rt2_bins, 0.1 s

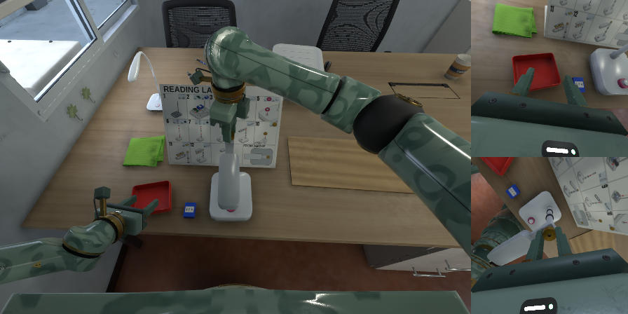R 485 14 282, 0 1 -100, 94 -33 0, 24. L 371 270 111, 75 -15 -64, -19 -98 1, 59. Base. Head 0 54. Camera 119 0 679, 59 0 -81, 0 -100 0

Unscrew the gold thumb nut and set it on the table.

0 128 128 127 128 128 161 167 128 128 128 128 128 128 119 128 128 128 128 128
